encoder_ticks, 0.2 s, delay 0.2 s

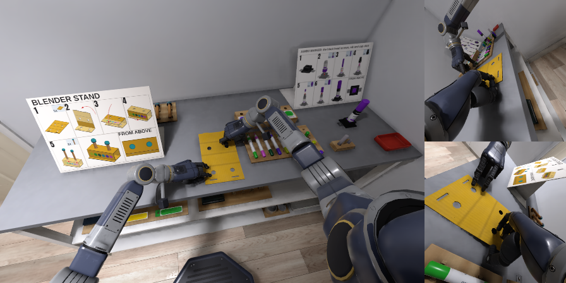R joints 34 53 -55 51 77 -79 -88, 573 -193 22, 11 0 -99, 3 100 0, 23, tips 17 20 106, 17 73 107, 6 43 74, -10 40 66, -21 39 59. L joints 46 22 -75 87 63 -58 -62, 437 -8 -5, 13 -25 -96, -20 94 -27, 0, tips 27 -76 98, 22 -109 123, 5 -40 64, -13 -113 120, -21 -38 54. Torso joints 632. Base. Head -11 51. Camera 106 -14 647, 62 -12 -78, -18 -98 0
2431,2648,1420,2632,2929,1149,1043,23,17,20,106,17,73,107,6,43,74,-10,40,66,-21,39,59,2571,2303,1198,3033,2769,1392,1342,0,27,-76,98,22,-109,123,5,-40,64,-13,-113,120,-21,-38,54,632,0,0,2048,1927,2628

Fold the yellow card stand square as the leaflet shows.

2425,2648,1405,2601,2944,1173,1024,23,17,20,106,16,73,107,6,44,74,-10,40,66,-21,39,60,2551,2314,1195,3022,2740,1394,1370,0,27,-76,98,21,-95,128,5,-40,64,-14,-113,120,-21,-38,54,631,0,0,2048,1925,2627
